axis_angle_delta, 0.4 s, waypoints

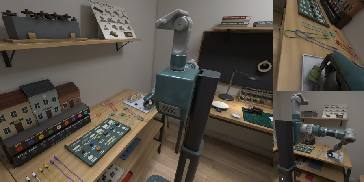R 360 -359 29, 1 0 -100, 60 80 0, 24, tips 17 20 107, 17 73 107, 7 45 64, -10 42 57, -22 42 52. Base. Camera -118 651 680, 48 -78 -40, -85 -53 2

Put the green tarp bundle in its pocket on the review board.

position: 0.4 1.0 1.1; rotation: 0.12 0.12 0.99 1.0; gripper: 0.9; thumb: -0.1 0.3 -0.1; index: 0.1 -0.4 -0.1; middle: 0.0 0.0 0.0; ring: 0.0 0.0 0.0; little: 0.1 -0.1 0.1
base: 0.0 0.0 0.0
